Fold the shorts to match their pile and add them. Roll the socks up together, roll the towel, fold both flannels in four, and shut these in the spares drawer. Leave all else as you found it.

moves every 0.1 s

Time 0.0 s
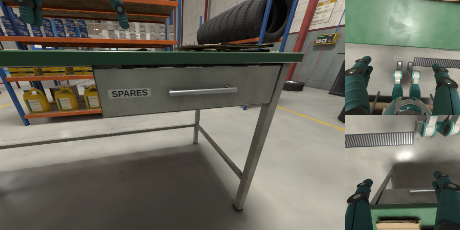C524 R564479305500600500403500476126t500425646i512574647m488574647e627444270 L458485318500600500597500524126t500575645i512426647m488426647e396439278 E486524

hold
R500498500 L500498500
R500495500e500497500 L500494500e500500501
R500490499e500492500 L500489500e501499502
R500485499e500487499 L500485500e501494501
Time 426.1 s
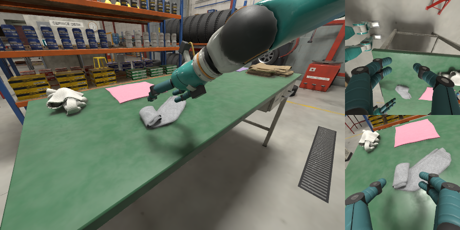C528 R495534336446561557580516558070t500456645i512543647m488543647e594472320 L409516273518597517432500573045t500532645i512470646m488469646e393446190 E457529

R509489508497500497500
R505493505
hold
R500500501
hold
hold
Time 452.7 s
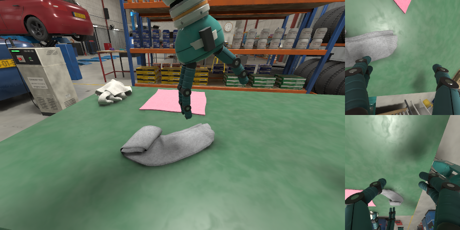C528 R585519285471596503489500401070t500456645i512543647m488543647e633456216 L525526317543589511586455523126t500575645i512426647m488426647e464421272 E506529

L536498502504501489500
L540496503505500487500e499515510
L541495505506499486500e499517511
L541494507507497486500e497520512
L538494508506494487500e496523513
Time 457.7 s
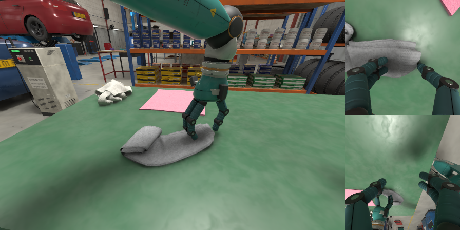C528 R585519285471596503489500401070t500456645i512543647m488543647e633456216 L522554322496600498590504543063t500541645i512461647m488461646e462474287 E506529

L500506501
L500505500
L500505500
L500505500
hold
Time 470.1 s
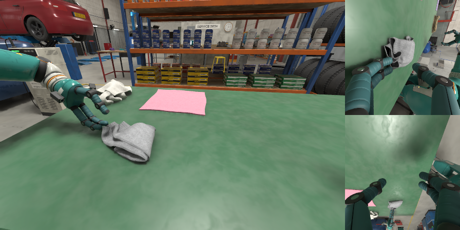C528 R585519285471596503489500401070t500456645i512543647m488543647e633456216 L449547328580550466546413480041t500530646i512471646m488471646e399496276 E506529

L491496504502500505500
L495495502503500506500
L498494501504499509500
L500492500504499512500e482479495
L501491499505499513500e484476496
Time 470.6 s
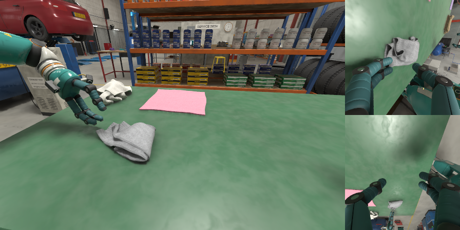C528 R585519285471596503489500401070t500456645i512543647m488543647e633456216 L447544329570565471560424476041t500530646i512471646m488471646e393489275 E506529

L502490499505499513500
L502487500506498513500
L502489499506498514500
L502488499505499514500
L503488499505499513500
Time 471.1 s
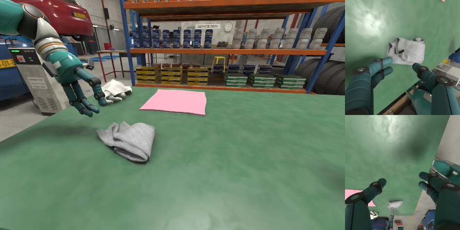C528 R585519285471596503489500401070t500456645i512543647m488543647e633456216 L448538328552583480578445470041t500530646i512471646m488471646e387477273 E506529

L504489499505498512500
L504491498504498511500
L506492498503499510500
L508492498502499509500
L511492497502499508500
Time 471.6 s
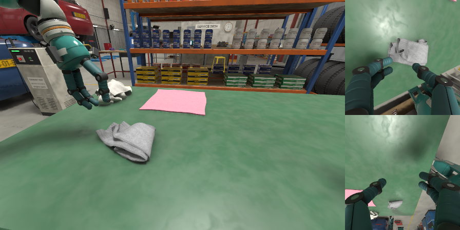C528 R585519285471596503489500401070t500456645i512543647m488543647e633456216 L451533327535593488588463470041t500530646i512471646m488471646e388469274 E506529

L513493496502499508500
L514493496503498508500
L515493495503498508500
L516493495502498508500
L517494495502499507500
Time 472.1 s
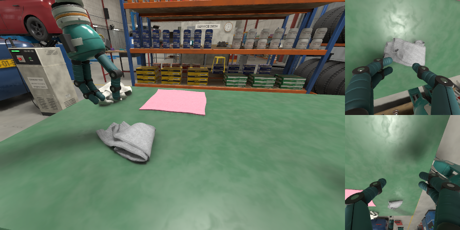C528 R585519285471596503489500401070t500456645i512543647m488543647e633456216 L459530325521598493593478471041t500530646i512471646m488471646e392464277 E506529

L518495494502499507500
L518495494502498507500
L519495495502499507500
L519496495502499507500e519490509
L519496494502499506500
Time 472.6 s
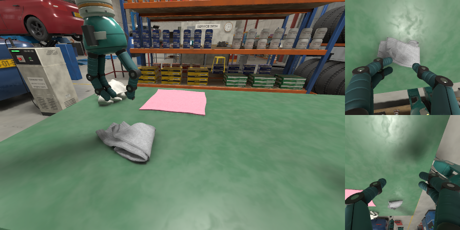C528 R585519285471596503489500401070t500456645i512543647m488543647e633456216 L469527322507600498596492473041t500530646i512471646m488471646e401460282 E506529

L518496494502499506500
L517497495502499505500
L515498496501499504500
L509499498501499503500
hold
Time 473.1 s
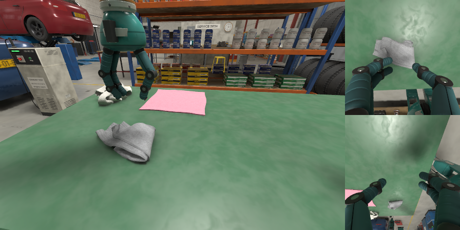C528 R585519285471596503489500401070t500456645i512543647m488543647e633456216 L476526320499600500597501475041t500530646i512471646m488471646e410458285 E506529

hold
hold
hold
L500503499t500504500i500496500m500496500
L500507498499500499500t500513500i500488500m500487500
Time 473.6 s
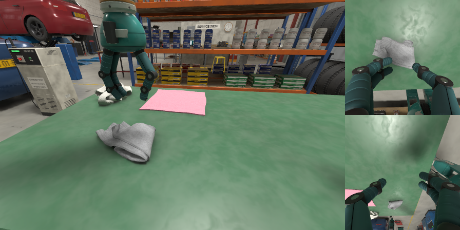C528 R585519285471596503489500401070t500456645i512543647m488543647e633456216 L475527319500600500597500475044t500531646i512469646m488470646e410458285 E506529

L500510497499500498500t500521500i500480500m500479500
L500510497t500525500i500474500m500474500
L500510497500501498500t500520500m500480500
L500512498i500487500
L500513498500500498500
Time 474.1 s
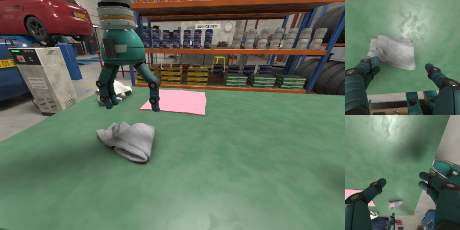C528 R585519285471596503489500401070t500456645i512543647m488543647e633456216 L476533318503600499597497474100t500559646i512442647m488442647e408461285 E506529

L500513498499500498500
L500512498499501498500m500499500
L500513498
L500513498500500498500
L500514498500500498500
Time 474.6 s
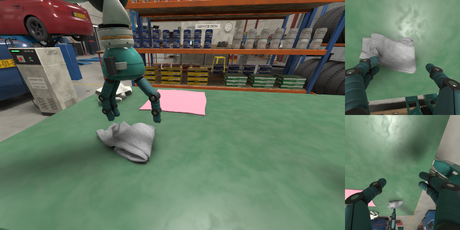C528 R585519285471596503489500401070t500456645i512543647m488543647e633456216 L476541317507600498596493474102t500560646i512441647m488441647e407465285 E506529

L499514499499500498500
L500513499499501498500
L500513499
L500513500500500499500
L500513500
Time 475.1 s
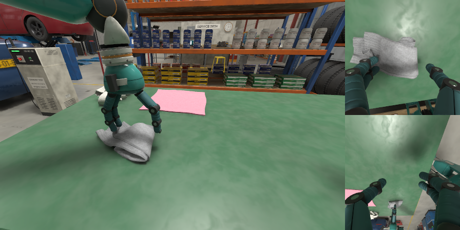C528 R585519285471596503489500401070t500456645i512543647m488543647e633456216 L476548317509600497596490473102t500560646i512441647m488441647e406470285 E506529

L500512500
L500511500
L500510500
L500510500
L500508500
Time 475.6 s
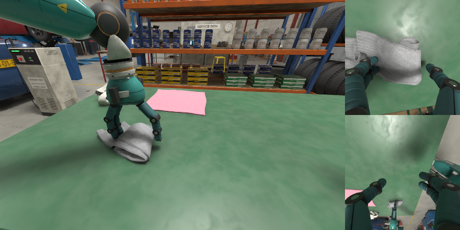C528 R585519285471596503489500401070t500456645i512543647m488543647e633456216 L476554316509600497596490473102t500560646i512441647m488441647e407473285 E506529

L500505500
hold
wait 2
Lt500493500i500505500m500506500
Lt500488500i500511500m500512500
hold
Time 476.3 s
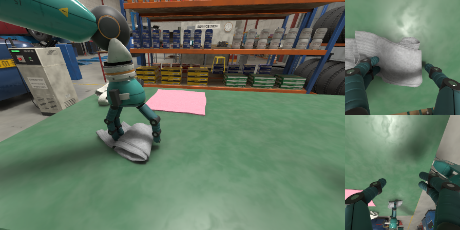C528 R585519285471596503489500401070t500456645i512543647m488543647e633456216 L476555316509600497596491473092t500555646i512444647m488446647e407474285 E506529

Lt500492500i500511500m500512500
Li500511500m500512500
Lt500497500i500511500m500512500
Lt500495500i500511500m500512500
Lt500493500i500512500m500512500
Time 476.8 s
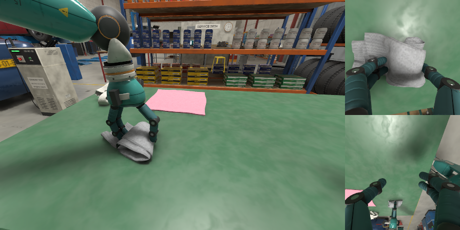C528 R585519285471596503489500401070t500456645i512543647m488543647e633456216 L476555316509600497596490473068t500546646i512460647m488462647e407474285 E506529

Lt500492500i500512500m500512500
Lt500490500i500512500m500512500
Lt500488500i500513500m500512500
Lt500488500i500513500m500511500
Lt500487500i500506500m500506500
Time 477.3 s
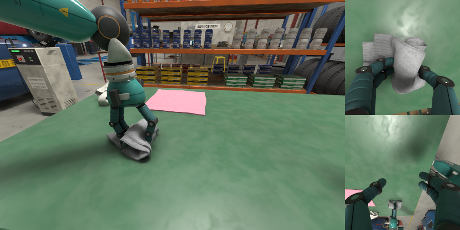C528 R585519285471596503489500401070t500456645i512543647m488543647e633456216 L476555316509600497596490473037t500532646i512477647m488479647e407474285 E506529

Lt500487499i500506499m500504499
Lt500492498i500507498m500507498
Lt500485494i500515495m500515495
Lt500479491i500520493m500520493
Lt500482492i500516494m500516494
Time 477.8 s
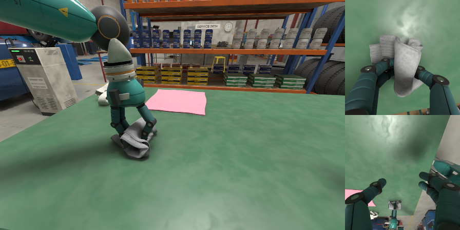C528 R585519285471596503489500401070t500456645i512543647m488543647e633456216 L476555316509600497596490473017t500521644i512486645m488487645e407474285 E506529

Lt500485495i500512496m500512496
Lt500486495
Lt500488496i500509497m500509497
Lt500488496i500509497m500509497
Lt500489497i500508498m500508498
Lt500490497m500507498
Lt500491497i500507498
Lt500491497m500507498
Lt500492498i500506498m500506498
Lt500493498i500505498m500505498
Lt500494498
Lt500494498i500504499m500504499
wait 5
Lt500494499
hold
Lt500495499i500504499
Lm500504499
hold
Lt500496499m500503499
Li500503499
hold
Lt500497499
hold
Lm500502499
hold
Lt500496499m500503499
hold
Lt500495499
hold
L500499500500500499500
L502494500499500496500
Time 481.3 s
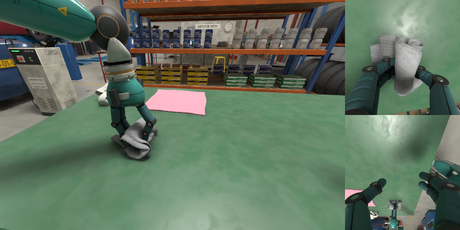C528 R585519285471596503489500401070t500456645i512543647m488543647e633456216 L476554316511599497596489473020t500524646i512486647m488487647e407474285 E506529

L503490499498500494500t500496499
L503489499498500493500
L504489499498500492500
L504488499498500491500
L503489499497500491500
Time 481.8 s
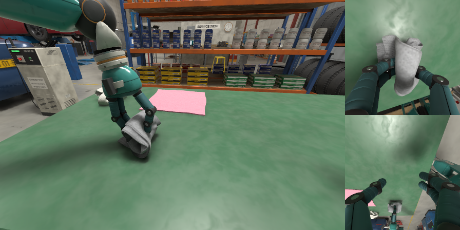C528 R585519285471596503489500401070t500456645i512543647m488543647e633456216 L478548316525596493593474474020t500524646i512486647m488487647e402474282 E506529

L503489499497500491500
L504490499497500490500m500503499
L504491499497500489500e490501495
L503492500497500489500
L503492499497500489500t500496499
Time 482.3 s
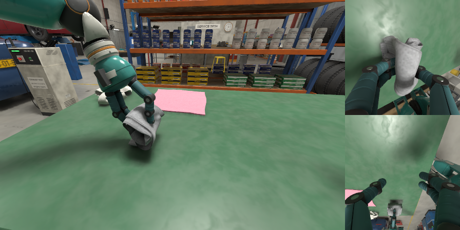C528 R585518285471596503489500401070t500456645i512543647m488543647e633456216 L481542315544589488586455476020t500524646i512486647m488487647e396475280 E506529

L503492499497500488500
L503493500497500488500
L503494500497500488500
L502495499496500488500
L502496499496500488500
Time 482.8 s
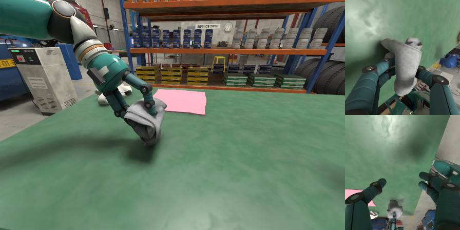C528 R585518285471596503489500401070t500456645i512543647m488543647e633456216 L483538315562576482573435479020t500524646i512486647m488487647e392480276 E506529

L502496499497500489500
L503497499497500490500
L503498500497500490500
L502498500498500491500
L501499499498500492500
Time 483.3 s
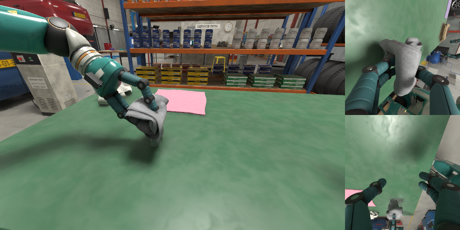C528 R585518285471596503489500401070t500456645i512543647m488543647e633456216 L484536314575562479560422483020t500524646i512486647m488487646e390487273 E506529

L501500499498500493500
hold
L501500500
hold
hold
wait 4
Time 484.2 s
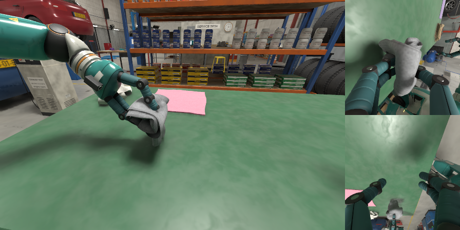C528 R585518285471596503489500401070t500456645i512543647m488543647e633456216 L485536314578559478556419484020t500524646i512486647m488487646e389490272 E506529

L497502500
L494506501
L493508502
L493507501
L492507501
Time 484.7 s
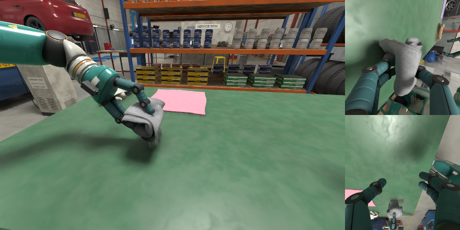C528 R585518285471596503489500401070t500456645i512543647m488543647e633456216 L481539315578559478556419484020t500524646i512486647m488487646e389491271 E506529

L491508502
L491508502
L490508502
L488507502500500502500
L487507503501500504500
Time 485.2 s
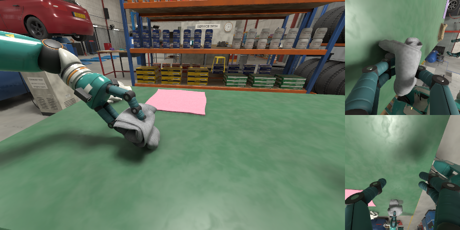C528 R585518285471596503489500401070t500456645i512543647m488543647e633456216 L475544316577560478558420484020t500524646i512486647m488487646e388492270 E506529

L486506503502500505500
L485507503502500505500
L485506503501500505500
L488506502501500506500
L493505501502500507500
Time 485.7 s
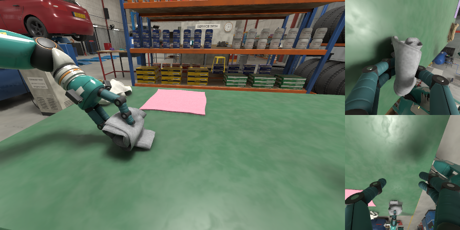C528 R585518285471596503489500401070t500456645i512543647m488543647e633456216 L468547317570569480566427481020t500524646i512486647m488487647e386490269 E506529

L497504501502500508500
L499503501503500510500
L500502500503500511500
L501502500503500511500
L501503500503500511500
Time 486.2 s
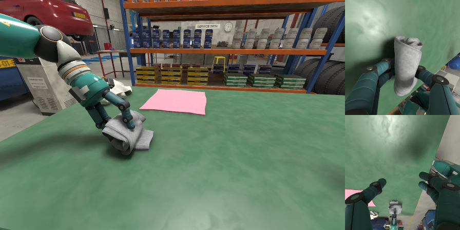C528 R585518285471596503489500401070t500456645i512543647m488543647e633456216 L467549318555582484579442478020t500524646i512486647m488487647e387484272 E506529

L501503500503500511500
L502503499503500511500e507487507
L502503499503500510500t500497499
L501502500503500510500
L500503500503500510500
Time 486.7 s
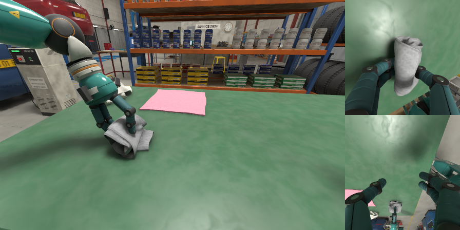C528 R585519285471596503489500401070t500456645i512543647m488543647e633456216 L467552318538592490588460475020t500524646i512486647m488487647e391479275 E506529

L501501500503501510500
L502501500502501510500t500495498
L501501499502500509500
L501501499503500508500i500504499m500504499
L501501500502500508500t500494499
